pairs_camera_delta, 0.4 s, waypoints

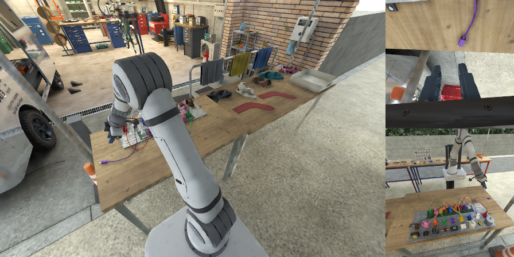R -428 53 724, -55 64 54, 45 77 -46, 24. Base. Camera 708, 0 -72 -70

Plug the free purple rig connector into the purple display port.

position x=-39 y=+106 z=+55 rotation rx=-19.0 ry=+1.1 rz=+22.3 | base forward=+0 left=+0 turn_left=+0.0
